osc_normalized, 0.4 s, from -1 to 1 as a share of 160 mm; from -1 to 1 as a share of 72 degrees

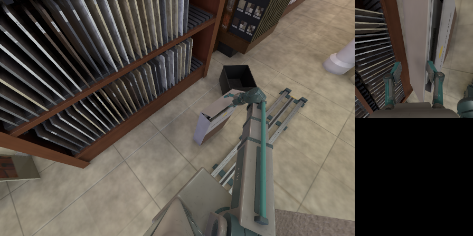R 646 389 633, 7 55 -83, -7 -83 -56, 60. Base. Camera 0 217 1421, 33 35 -88, 73 -68 0

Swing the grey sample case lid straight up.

[0.012, 0.263, 0.189, -0.046, -0.095, -0.064, -0.25, 0.000, 0.000, 0.000]
